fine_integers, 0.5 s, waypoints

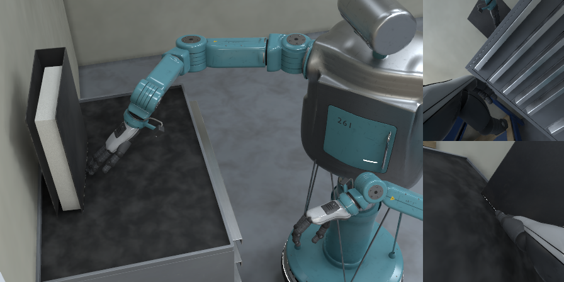R 574 -500 972, -9 7 -99, 76 -64 -11, 29, tips 55 104 74, 27 144 97, 4 152 104. L 439 -9 822, 36 -18 -92, -72 56 -40, 47, tips 15 -16 124, 21 -78 126, 4 -78 125. Camera 1339 297 2011, -62 -42 -67, -54 84 -3
57395,-49965,97161,-27586,-12819,764,2856,5503,10401,7414,2666,14356,9669,428,15158,10354,43894,-946,82150,-12752,25564,-4850,4714,1523,-1582,12401,2110,-7796,12578,402,-7796,12521

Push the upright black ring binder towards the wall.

59950,-52561,97153,-27617,-12824,733,2963,5507,10404,7404,2676,14376,9619,387,15309,10180,43915,-969,82142,-12752,25568,-4848,4767,1525,-1570,12400,2114,-7777,12576,396,-7848,12511
